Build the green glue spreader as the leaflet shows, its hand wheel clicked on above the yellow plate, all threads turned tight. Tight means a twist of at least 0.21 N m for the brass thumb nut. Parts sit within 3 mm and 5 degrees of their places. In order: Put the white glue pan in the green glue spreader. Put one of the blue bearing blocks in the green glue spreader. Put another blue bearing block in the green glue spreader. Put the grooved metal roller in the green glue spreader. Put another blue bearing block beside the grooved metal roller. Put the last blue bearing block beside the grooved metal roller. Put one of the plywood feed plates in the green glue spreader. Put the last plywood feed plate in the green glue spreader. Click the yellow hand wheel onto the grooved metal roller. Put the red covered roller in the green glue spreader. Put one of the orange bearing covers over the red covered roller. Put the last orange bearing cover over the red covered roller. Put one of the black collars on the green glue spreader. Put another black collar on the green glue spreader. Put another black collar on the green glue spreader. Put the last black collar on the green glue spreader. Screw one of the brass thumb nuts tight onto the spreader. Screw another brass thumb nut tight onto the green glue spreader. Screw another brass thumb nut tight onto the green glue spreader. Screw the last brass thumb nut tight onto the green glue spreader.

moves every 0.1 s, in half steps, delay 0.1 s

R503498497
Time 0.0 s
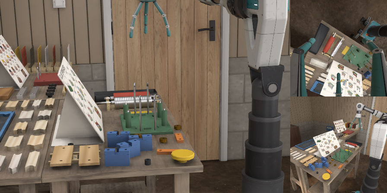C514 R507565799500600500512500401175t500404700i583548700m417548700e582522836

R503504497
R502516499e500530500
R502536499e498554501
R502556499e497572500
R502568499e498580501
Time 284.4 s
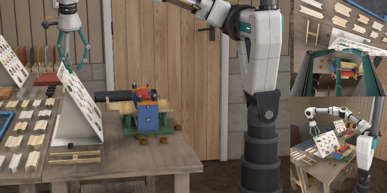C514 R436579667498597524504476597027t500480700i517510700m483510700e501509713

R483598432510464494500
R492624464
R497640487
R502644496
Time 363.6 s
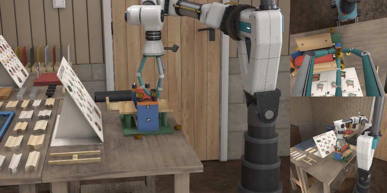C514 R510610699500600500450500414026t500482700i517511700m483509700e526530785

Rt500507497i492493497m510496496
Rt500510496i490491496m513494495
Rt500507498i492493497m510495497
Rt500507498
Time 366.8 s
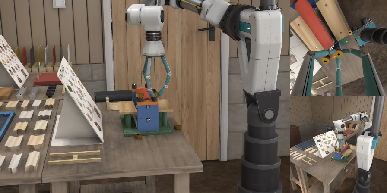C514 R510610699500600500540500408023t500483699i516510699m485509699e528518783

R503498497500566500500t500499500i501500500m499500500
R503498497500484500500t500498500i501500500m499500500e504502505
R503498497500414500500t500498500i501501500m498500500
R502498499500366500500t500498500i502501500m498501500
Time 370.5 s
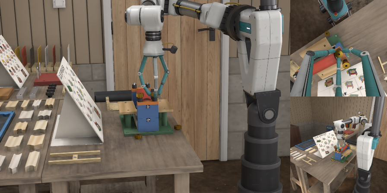C514 R510610699500600500418500442022t500483698i515509699m485509699e526529785

R503498497500506500500
R503496497500542500500m526486489e507494505
R503496497500584500500t500518494
R503496497500620500500
R503496497500636500500i473485488e508496506
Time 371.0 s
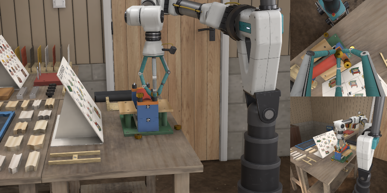C514 R510610699501600500407501464021t500483698i515509699m485508699e526528785

R503496497500642500500
R502496499501644502500
R502496499501644502500e508490506
R500496497500644500500
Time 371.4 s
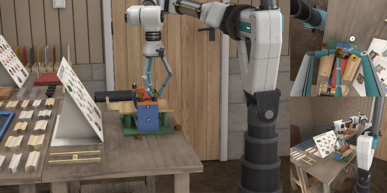C514 R510610699500600500407500537021t500483698i515509699m486508698e527527785

R500496497500644500500
R502496499500646500500e508490503
R502496499500646500500
R502496499500646500500m526488489
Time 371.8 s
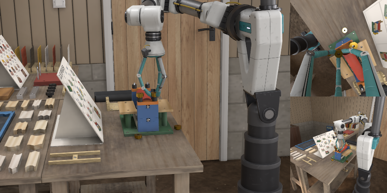C514 R510610699501600500459500591021t500483698i515508699m485508698e527525784

R502496499500644500500
R502496499500644500500e508490503
R502496499500644500500
R502496499502642499500
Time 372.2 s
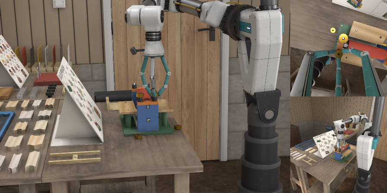C514 R510610699501600499534500594021t500483698i515508699m485508699e527524784

R502496499502626499500
R502496499502606499500
R503496500501590502500e507494505
R503496500501582502500
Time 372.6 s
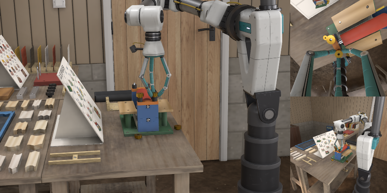C514 R510610698501600500585499553021t500483698i516508699m486509699e527523784

R503496500501578502500
R503496500500578500500
R503496500500578500500i472487488e508494506
R503496500500578500500
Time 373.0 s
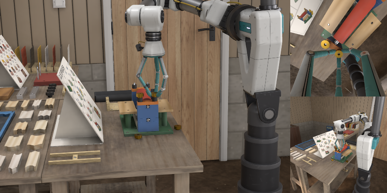C514 R510610698500600500599500514021t500483698i516508699m486509699e528522784

R503496500500578500500
R503496500500578500500i472488488m524485489
R504496502500578500500
R504496502502578499500i470490489m522483490e507492505
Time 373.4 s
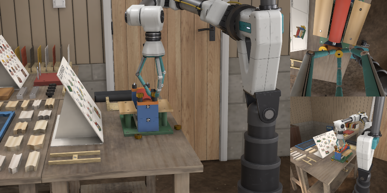C514 R510610698500600499595500468022t500483698i517507699m488511698e528521784

R504496502502578499500
R504496499500578500500t500515495i474495490m518482491
R503496497500578500500t500516495i472496490m521478489
R503496497500580500500t500517494i469498489m520475488
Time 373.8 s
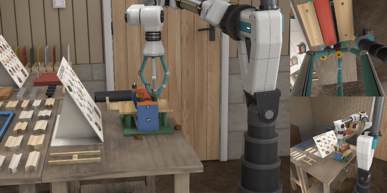C514 R510610699500600500577500436021t500484698i516503698m489514699e528519784

R503496497500580500500i468500489m519473488
R502496496500576500500i468502489m518471488e505494503
R502496496500564500500t501517494i467503489m516470489
R502494496500548500500t501517494i467505488m515469488
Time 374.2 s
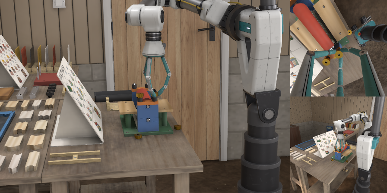C514 R510611699500600500545500411021t500484698i516502698m489515699e528519783

R502494496500536500500t501517494i466506488m515467488
R503498497500490500500t501517494i467506489m514466488
hold
hold
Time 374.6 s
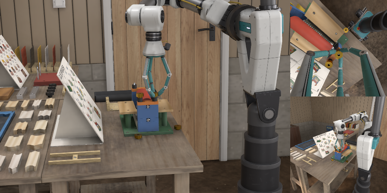C514 R511611699500600500534500406020t500484698i515502698m489515699e528519783

R500498497
hold
Rt501510497i483501495m511482494
Rt500501500i498500500m501498500
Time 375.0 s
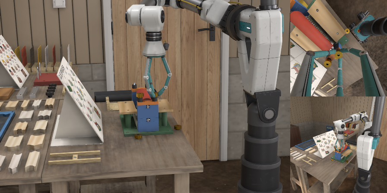C514 R511611699500600500540500409020t500484698i515503698m487514699e528519783

Rt500499500i501501500m499500500
Rt500498500i501502500m498500500
Rt500498500m497500500
Rt500498500i500502500
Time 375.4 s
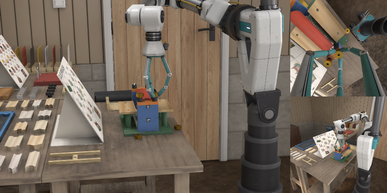C514 R510611699500600500540500408026t500481698i518503698m486515699e528519783

Ri500502500
Rt500501500
R503486497t500497500i504505500m496501500
R503462497t500495501i505509500m494500500
R499444496500488500500t500494501m494499500
R494444490501462502500i501504501m497498500
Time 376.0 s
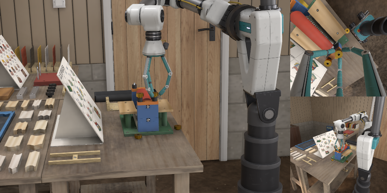C514 R510608699500600500540500408036t500477699i522511699m480516699e529518784

R488458484500436500500m498498500e499488493
R483474480501416502500
R481486479500408500500
R480492477500404500500
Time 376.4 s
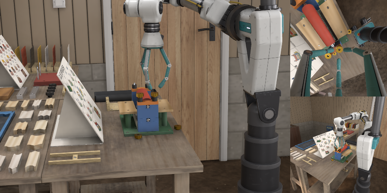C514 R508602697500600500567500426039t500475699i523513700m477513699e528516782

R480494477500404500500
R480496477501404502500e484506488
R480496477500404503500e485506486
R482496476498404501500e487506488
